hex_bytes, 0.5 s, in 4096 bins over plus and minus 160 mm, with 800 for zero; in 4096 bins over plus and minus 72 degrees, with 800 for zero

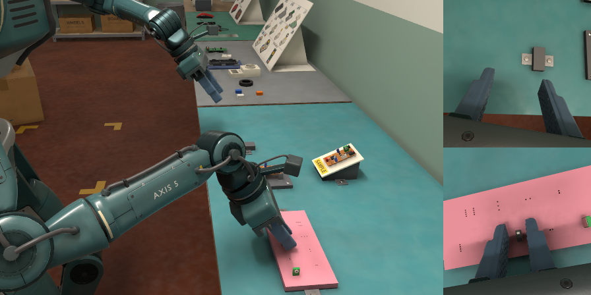R 115 463 554, 55 83 6, 10 1 -100, 20. L -9 360 987, 59 81 -3, -4 -1 -100, 50. Base. Camera 494, 0 46 89, 100 -1 0

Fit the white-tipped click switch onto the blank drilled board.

8008018008098017F4FF28008008008008008008BA800800800
